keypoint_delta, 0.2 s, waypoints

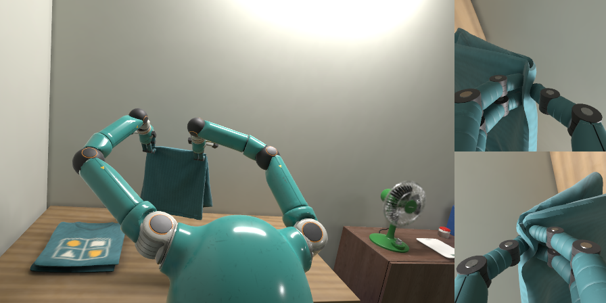R -82 273 1300, 9 62 78, -6 78 -62, 0, tips 0 -9 145, 12 7 146, -12 8 146. L -312 271 1328, 10 62 78, 8 -78 62, 3, tips 0 7 145, 12 -14 146, -12 -13 146. Base. Camera 669, 3 18 98, 99 -14 0

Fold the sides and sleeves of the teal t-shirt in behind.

R500500500500500500500500500t500522488i500484492m500485493 L500500500500503497500496502t500479488i500516493m500517493 B500500500
